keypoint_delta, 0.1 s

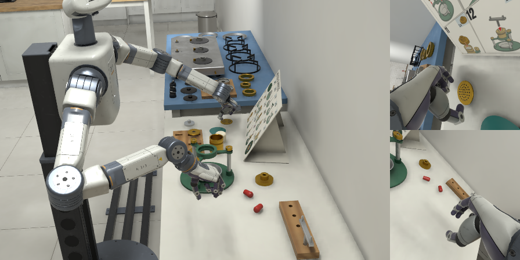R 2 873 1215, 0 100 0, 96 0 28, 38, tips 15 20 124, 23 73 126, 6 73 125, -10 40 66, -22 40 59. L 113 1021 2070, -29 92 27, -68 0 -74, 38, tips 15 -11 114, 15 -83 115, 7 -44 74, -10 -40 66, -21 -39 59. Base. Camera 1047, -2 47 88, 100 4 0

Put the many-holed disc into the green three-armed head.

R500500501495500498504500500t500500500i500500500m500500500r500500500l500500499 L500503499t499499500m500500500r500500500l500500499 B500500500
